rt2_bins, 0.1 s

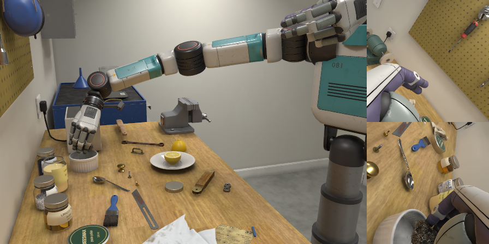R 582 -586 66, 28 -20 -94, 57 82 0, 12, tips 15 29 122, 21 56 121, 4 57 123, -13 50 119, -28 52 107. L 438 10 451, 38 -87 -31, -88 -45 17, 93, tips 15 10 122, 24 -103 119, 6 -105 123, -9 -31 78, -19 -32 71. Camera 1012 337 445, -66 -70 -28, -73 68 1

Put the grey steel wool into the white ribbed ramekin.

0 128 128 128 128 128 128 255 128 128 128 128 128 128 128 128 128 128 128 128 128 128 128 128 128 128 128 128 128 0 128 128 128 128 128 128 128 128 128 128 128 128 128 128 128
